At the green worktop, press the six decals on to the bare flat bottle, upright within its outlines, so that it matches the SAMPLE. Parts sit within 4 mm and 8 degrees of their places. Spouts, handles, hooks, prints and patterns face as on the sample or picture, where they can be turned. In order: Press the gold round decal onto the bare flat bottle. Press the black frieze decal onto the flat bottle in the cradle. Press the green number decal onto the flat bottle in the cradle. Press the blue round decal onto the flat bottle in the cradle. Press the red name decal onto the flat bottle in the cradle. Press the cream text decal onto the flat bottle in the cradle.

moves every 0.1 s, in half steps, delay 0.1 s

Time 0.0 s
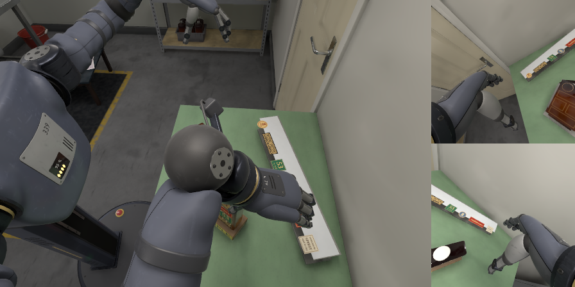C553 R521598290500600500600500509096t515488623i521606624m504606625r487607622l472604602e469583219 L491586411500600500400500491096t515512623i521394624m504394625r487393622l472396602e418582456

hold
B500500494
B500500479
R500500498 L500500498 B500500461
R500500494 B500500450
L502498492 B500500452
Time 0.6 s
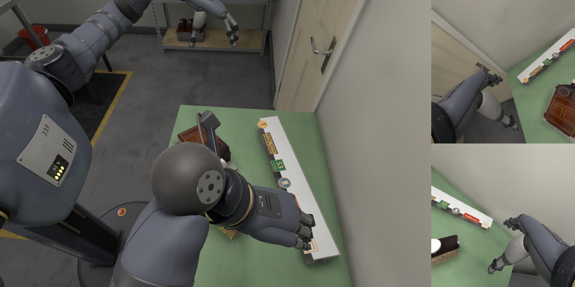C553 R516598273500600500600500497096t515488623i521606624m504606625r487607622l472604602e459583211 L501586397500600500400500503096t515512623i521394624m504394625r487393622l472396602e431582452

B500500466
B500500485
R500498508 L498502510
hold
hold
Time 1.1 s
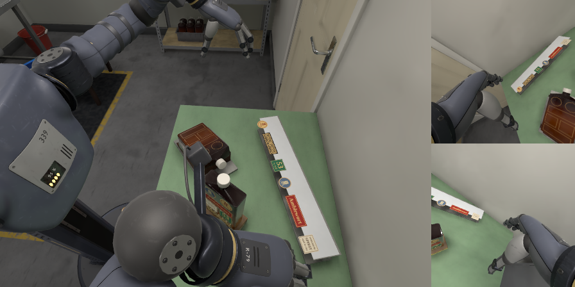C553 R514598268500600500600500493096t515488623i521606624m504606625r487607622l472604602e452583206 L504586392500600500400500507096t515512623i521394624m504394625r487393622l472396602e440582448

hold
L499498496
hold
hold
R500500502
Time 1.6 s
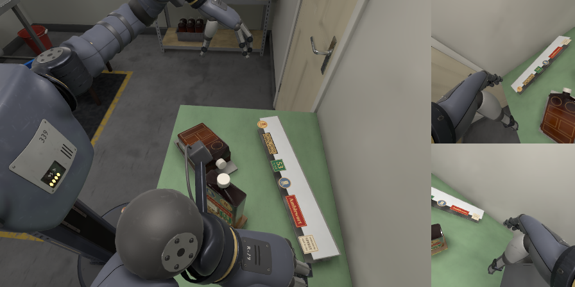C553 R514598268500600500600500493096t515488623i521606624m504606625r487607622l472604602e452583206 L504586392500600500400500507096t515512623i521394624m504394625r487393622l472396602e440582448

hold
hold
Li499500500m500507500r500502500
Li497500500m500533494r500520501l501508504
Li495500500m501556473r501552487l503537506
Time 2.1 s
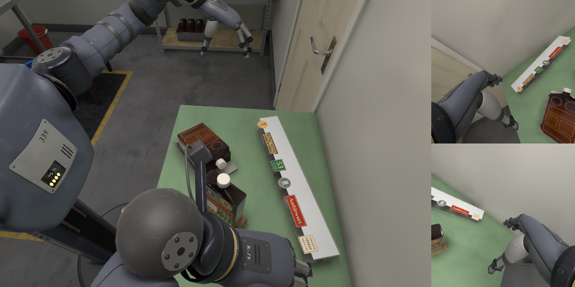C553 R514598268500600500600500493096t515488623i521606624m504606625r487607622l472604602e452583206 L504586392500600500400500507092t515512623i519394624m504415623r488405623l472400605e440582448

Li495500500m502552456r502563458l507561486
Lm502529460r502544447l506556457
Lm501509477r502516459l505528452
Lm501503491r501502485l501504471
Lm500501494l500499493
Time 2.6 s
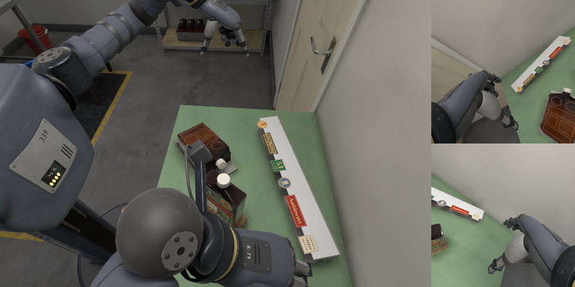C553 R514598268500600500600500493096t515488623i521606624m504606625r487607622l472604602e452583206 L504586392500600500400500507071t515512623i515395624m506457578r490460569l479461562e440582448

Lm500500496r500500498l500500498
Rt517509502i501507497m500503500r500501500 Lr500500498l500500498
Rt548539497i502520490m500516497r499508497l499502499 Lr500500498l500500498
Rt560569479i504529482m500529491r498521491l496506496 Lr500500498
Rt539589459i505531475m500538481r496526486l492512490
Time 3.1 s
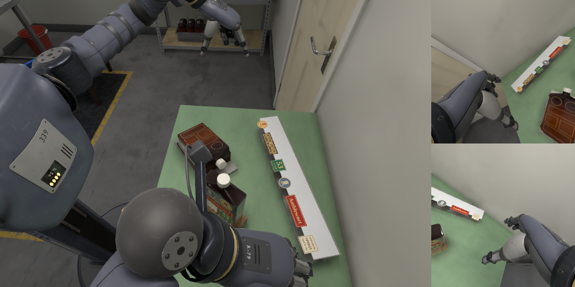C553 R514598268500600500600500493087t560520621i523622616m504622623r487615619l471606601e452583206 L504586392500600500400500507072t515512623i515395624m506457574r490461567l479461560e440582448

Rt500581455m500530481r496527481l490514487 Lr500499499
Rt482552469m501516488r497517486l492514486
Rt481526483i500503496m501505495r499506495l495507493
Rt491505498i497493507m500493506r500498502l498503496
Rt495488508i491463523m499460520r501475516l500495504
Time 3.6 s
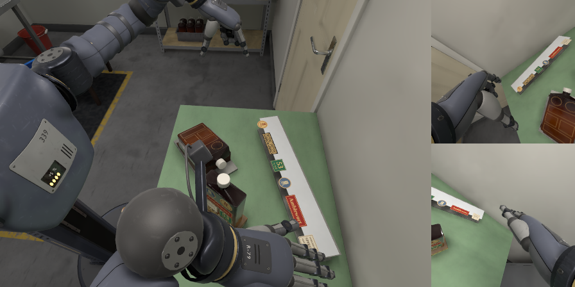C553 R514598268500600500600500493024t559602576i524635606m504647608r483639604l461619590e452583206 L504586392500600500400500507072t515512623i515395624m506457574r490460566l479461560e440582448

Rt490472514i492430525m500411506r504426512l505460516
Rt479460510i495421515m502405469r506406477l513428498
Rt467454497i498446502m502436451r506428451l515428467
Rt474467495m502478461r503470452l507458455
Rt485482494i499494499
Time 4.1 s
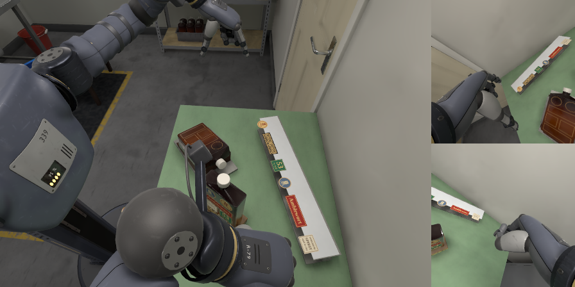C553 R514598268500600500600500493000t525548583i516553626m506544577r490540570l476538566e452583206 L504586392500600500400500507072t515512623i515395624m506457574r490460566l479461560e440582448

Rt494494497i500497499m500499496r500500493
Rt497497498i501495499l501501497
Rt498498499
hold
L502500500500500498500t500495502i500511502
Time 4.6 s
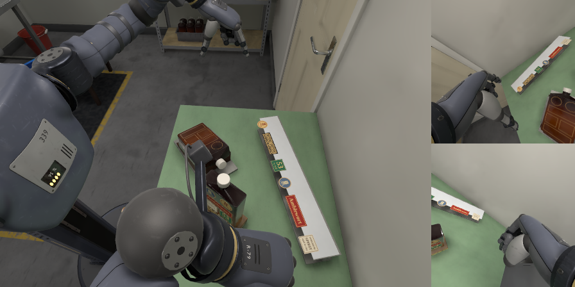C553 R514598268500600500600500493000t521544581i517548625m506544575r490540566l478539560e452583206 L504586392500600500400500507072t515512623i515395624m506457574r490460566l479461560e440582448

R496500501503504503500 L510504502501502494500t500488502i500517502
R489500503509508506500 L519508505502504490500t500489501i500516501
R482502508516512508500 L533512508504506483500t500488500i500511500
R475504508522516512500 L545516511506510475500t500491500i500511500
R469504509523518516500 L550520515508512469500t500489500i500512500
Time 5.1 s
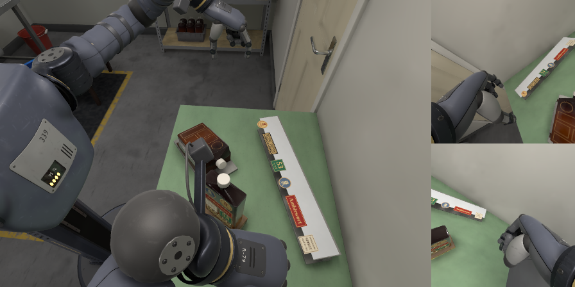C553 R509599270493599514598509483000t521544581i517548625m506544575r490540566l478539560e451585205 L514589394516599504402515514043t515495625i515418626m506457574r490460566l479461560e437584449

R466502510525520517500 L552522515509512465500t500488500i500511500
R466502512527522517500 L550520515511514466500t500490500i500510500
R466502512526524519500 L544518515515516467500t500490500i500505500
R465502509524524521500e488500489 L536518513516516469500t500491500i500504500
R465502509524524521500e483488485 L528516511516516469500t500500499i500504499
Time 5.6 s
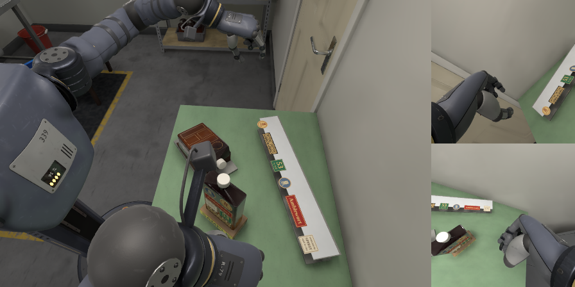C553 R500599274482590539589532467000t521544581i517548625m506544575r490540566l478539560e449586203 L527594398546588512414540531022t515480625i515429626m506457574r490460566l479461560e430588453

R462500511522524520500e483490485 L521516507518518472500t501490498i502515497m500500498r500500498l500499498
R462496511521524522500 L515516506519520474500t500496500i500501500m500499500r500500499l500499500
R463496509519524521500 L512516503519520474500t500490499i500507499m500500499r500500499l500500499
R463498507519524523500 L506516500519520476500t499501501i498493501m500500501
R463498507518524525500 L501516496521522476500r500500501l500500501
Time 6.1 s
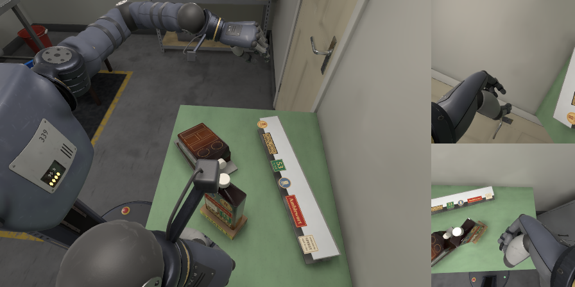C553 R489598277476576560570556456000t521544581i517548625m506544575r490540566l478539560e445586199 L531598399568572516433551554013t515474624i515434625m506457574r490460565l478461559e422589455

R464496505516524525500 L497516495522522477500t500503501l500500501
R462494505514524524500 L491520494522524479500
R461494507514526526500 L488520491521524481500
R461496507514526526500 L483522487521524483500
R462494503512524526500 L481522485521526483500
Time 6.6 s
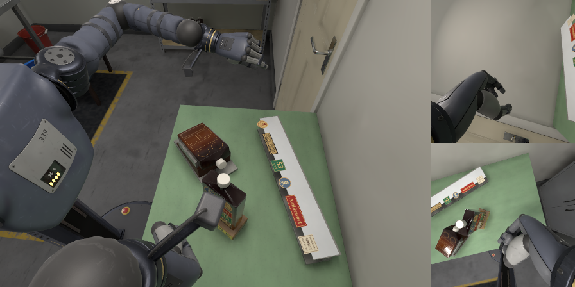C553 R479596279477561575543576451000t521544581i517548625m506544575r490540566l478539560e441587197 L528603397583554512458547577017t515476625i515431625m506457574r490460566l478461560e415589457

R462492503510524527500 L479522484521526483500
R462492503509524529500 L477522484521526483500
R462494503509524529500 L481516485521524483500
R462492503507524529500 L490510483521522481500
R463492501505522528500 L496506484522520479500
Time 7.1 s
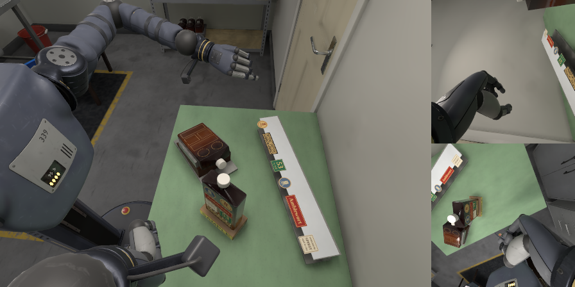C553 R469594280480551584513586451000t521544581i517548625m506544575r490540566l478539560e437587194 L524606392592539502482536592017t515476625i515431625m506457574r490460566l478461560e411588457

R463492499505522530500 L500502485522520479500
R463492501503522530500 L502498486522520479500
R461490500502522532500 L503496486522520477500
R461490498502522532500 L505492487522518477500
R463492499502522532500 L507490487522518477500
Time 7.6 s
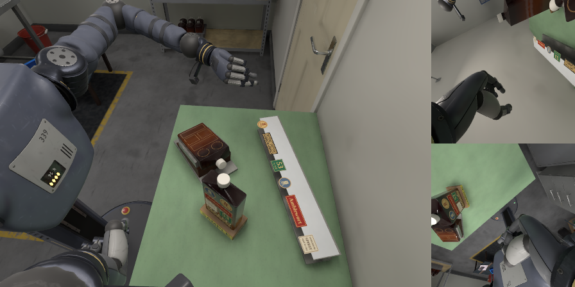C553 R458591280487543589474586455000t521544581i517548625m506544575r490540566l478539560e433586191 L526604388598518490508514599017t515476625i515431625m506457574r490460566l478461560e413589457

R465492499501520529500 L509488488520516478500
R469492498500516525500 L509490490517514482500
R478494498500510516500 L508494494512510487500
R486496498501506511500 L503496497506506491500
R492498500 L500498498503502495500
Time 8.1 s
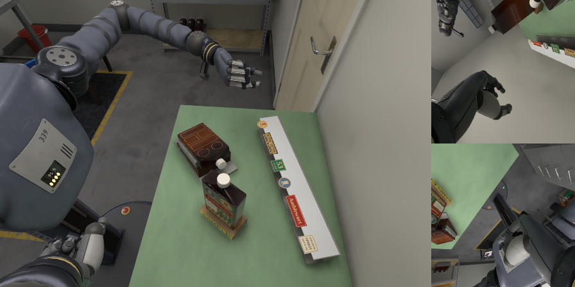C553 R452590280490541591455580460000t521544581i517548625m506544575r490540566l478539560e429585189 L527602385598507482518501598017t515476625i515431625m506457574r490460566l478461560e416590457

hold
R500500500500500500500
hold
R501500502
R502498509503502503500 L500500498502502499500
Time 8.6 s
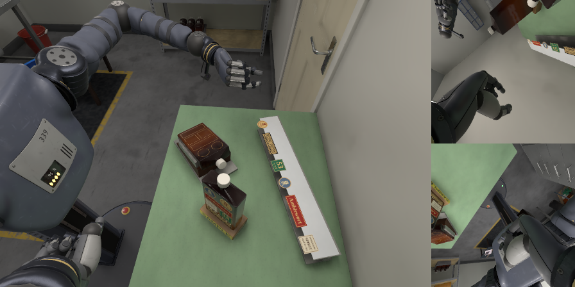C553 R452590280490540591454579460000t521544581i517548625m506544575r490540566l478539560e429586189 L527602385598506482518500598017t515476625i515431625m506457574r490460566l478461560e416590457

R502494517509504506500 L502500499505504497500
R504490534515504512500 L503500497508506494500
R505486547521506516500 L501502494511508488500
R508484558526508519500 L504504493516510486500
R509482562529510522500 L504504493519510484500
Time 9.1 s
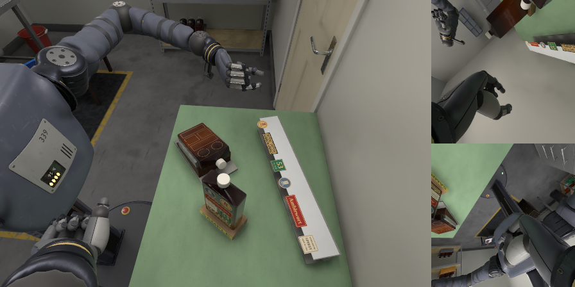C553 R453586291491524597443578475000t521544581i517548625m506544575r490540566l478539560e434588192 L528602384597500476524489596017t515476625i515431625m506457574r490460566l478461560e418591456

R509482562529512524500 L504502491519512484500
R509482560527512523500 L504504491520514485500
R510482558526510525500 L504506493520514485500
R510482556526512525500 L504506493521514483500
R513482555525512525500e517520513 L504508493521514483500
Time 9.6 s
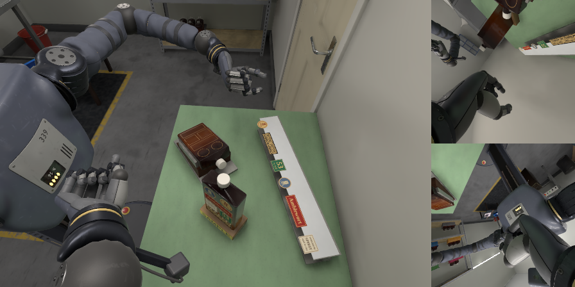C553 R456580307499498600424565501000t521544581i517548625m506544575r490540566l478539560e441594197 L529603381592491463532467589017t515476625i515431625m506457574r490460566l478461560e422592455

R514480551524512527500 L502508492520514485500
R515482547524514529500 L501510494522512487500
R515484545522514528500 L503514495522514487500
R518484542520514528500 L503514497522514485500
R521488540517514529500 L502516499522514485500
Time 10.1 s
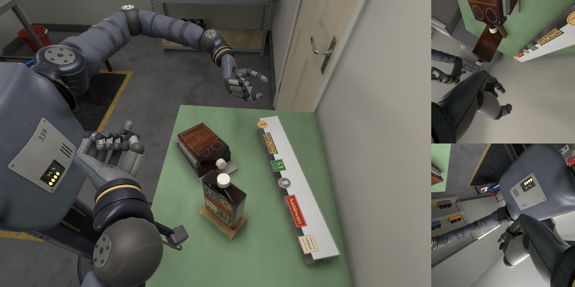C553 R462574322517479596411538524000t521544581i517548625m506544575r490540566l478539560e446600202 L529607379584487448537443573017t515476625i515431625m506457574r490460566l478461560e426593454

R521490538517516531500 L502516499522514487500
R524492535517516531500 L504518501523514489500
R524494533515516531500 L503518503523512489500
R527498532512516532500 L504518501524514488500
R527502530512514534500 L503520503524514488500
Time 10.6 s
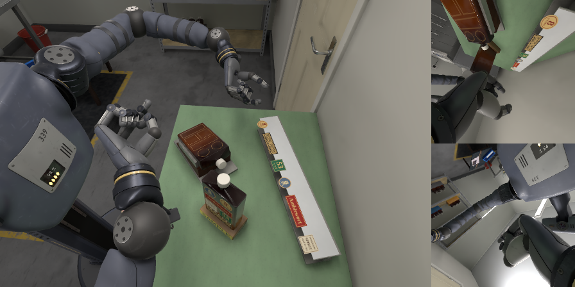C553 R468572330536474590408509539000t521544581i517548625m506544575r490540566l478539560e450607207 L530611379576491436538426555017t515476625i515431625m506457574r490460566l478461560e429594453

R528504528510514534500 L504522507523514489500
R526508527509516531500 L504522507525514492500
R526512527508516533500 L504522507525512492500
R526516525508516533500 L504522509525512492500
R526520525506516534500 L505524512525514492500
